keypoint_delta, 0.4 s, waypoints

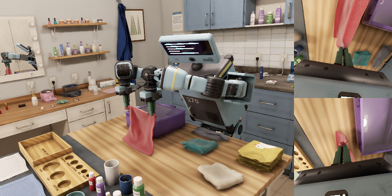R -147 403 1304, 1 100 1, 77 -1 64, 4. L -2 402 1131, -1 100 0, 77 1 64, 4. Base. Camera 619, -2 27 96, 100 7 0

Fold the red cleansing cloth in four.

R526449490503501504496501498 L528449489498501496504501502 B500500500
